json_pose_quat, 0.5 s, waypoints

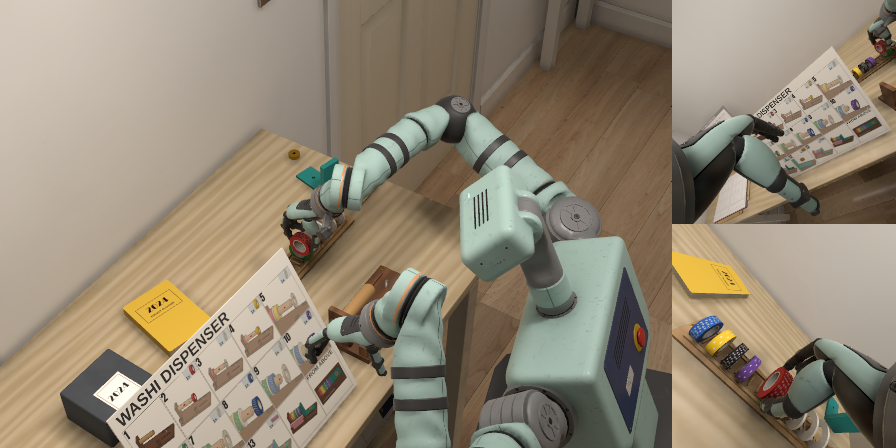R 639 -115 90, 1 0 -100, 97 -25 1, 26, tips 13 12 105, 12 64 105, 5 37 56. L 404 300 316, 0 0 -100, -100 0 0, 81, tips 13 10 103, 18 -89 104, 3 -90 105. Base. Camera 92 1209 1533, 24 -67 -70, -95 -33 -1
{"right": {"position": [0.639, -0.115, 0.090], "rotation": [0.001, 0.790, 0.613, 0.003], "gripper": 0.026, "thumb": [0.013, 0.012, 0.105], "index": [0.012, 0.064, 0.105], "middle": [0.005, 0.037, 0.056]}, "left": {"position": [0.404, 0.300, 0.316], "rotation": [0.001, 0.707, -0.707, 0.000], "gripper": 0.081, "thumb": [0.013, 0.010, 0.103], "index": [0.018, -0.089, 0.104], "middle": [0.003, -0.090, 0.105]}, "base": [0.000, 0.000, 0.000]}

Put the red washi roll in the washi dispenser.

{"right": {"position": [0.528, -0.103, 0.091], "rotation": [-0.001, 0.790, 0.613, -0.001], "gripper": 0.012, "thumb": [0.013, 0.024, 0.103], "index": [0.013, 0.053, 0.103], "middle": [0.005, 0.037, 0.053]}, "left": {"position": [0.405, 0.300, 0.316]}}
